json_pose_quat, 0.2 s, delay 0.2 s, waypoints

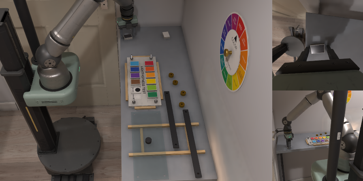R 410 349 18, 0 0 -100, 98 21 0, 61. Base. Camera 406 -1027 1103, 3 66 -75, 100 -4 0
{"arm": {"position": [0.410, 0.349, 0.018], "rotation": [0.000, 0.630, 0.777, 0.001], "gripper": 0.061}, "base": [0.000, 0.000, 0.000]}

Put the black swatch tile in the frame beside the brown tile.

{"arm": {"rotation": [-0.002, 0.634, 0.774, -0.002], "gripper": 0.037}}
